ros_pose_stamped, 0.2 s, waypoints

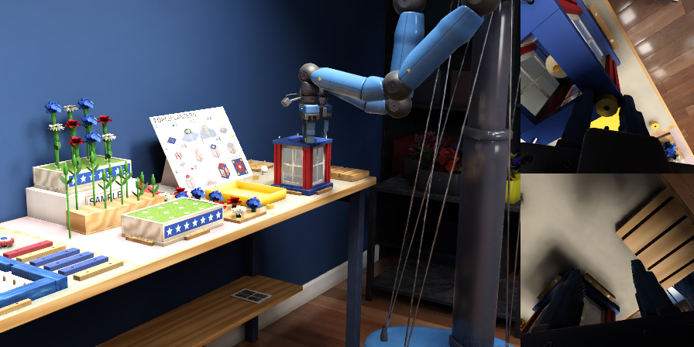R 323 -462 1008, 4 -4 -100, -100 -5 -4, 55. L 448 -210 1037, 0 0 -100, 10 99 0, 32. Base. Camera 1296 2062 1425, -28 -94 -21, -96 28 0
right_pose: {position: {x: 0.3228, y: -0.4618, z: 1.0081}, orientation: {x: 0.724, y: -0.689, z: 0.031, w: 0.001}}
right_gripper: {position: 0.0553}
left_pose: {position: {x: 0.4485, y: -0.2100, z: 1.0369}, orientation: {x: 0.051, y: 0.999, z: 0.000, w: 0.001}}
left_gripper: {position: 0.0315}
base: {forward: 0.0000, left: 0.0000, turn_left: 0.000}

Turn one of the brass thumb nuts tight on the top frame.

right_pose: {position: {x: 0.3228, y: -0.4618, z: 1.0081}, orientation: {x: 0.725, y: -0.688, z: 0.031, w: 0.002}}
left_pose: {position: {x: 0.4485, y: -0.2101, z: 1.0377}, orientation: {x: -0.106, y: 0.994, z: 0.000, w: 0.001}}
left_gripper: {position: 0.0385}
